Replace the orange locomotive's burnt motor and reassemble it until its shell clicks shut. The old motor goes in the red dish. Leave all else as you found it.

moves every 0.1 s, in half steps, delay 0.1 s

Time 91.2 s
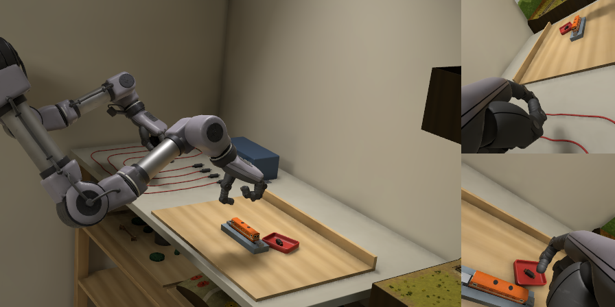C519 R521666637504600502595496531028t515517609i524576610m505543574r489540566l473538559e433653589 L458676739510599494407512534000t533422595i526390621m505460564r489463559l473464554e372646702

hold
hold
hold
hold
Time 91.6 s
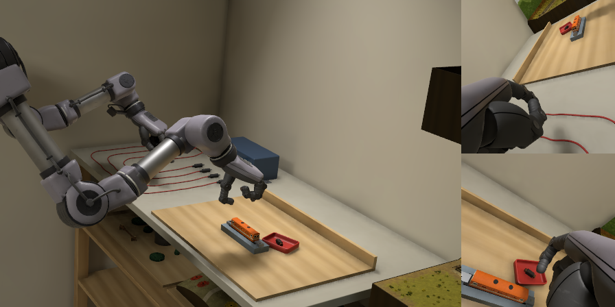C519 R521666637503600502595496531028t515517609i524576610m505543574r489540566l473538559e433653589 L458676739510599494407512534000t533422595i526390621m505460564r489463559l473464554e372646702

hold
hold
hold
hold
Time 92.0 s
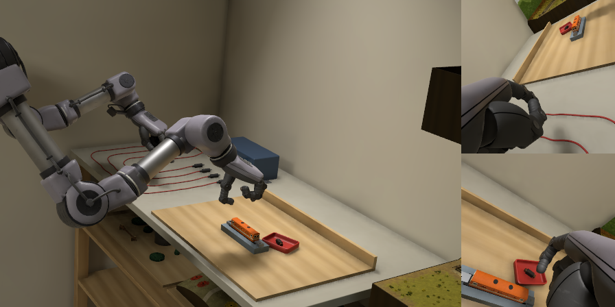C519 R521666637503600502595496531028t515517609i524576610m505543574r489540566l473538559e433653589 L458676739510599494407512534000t533422595i526390621m505460564r489463559l473464554e372646702

done
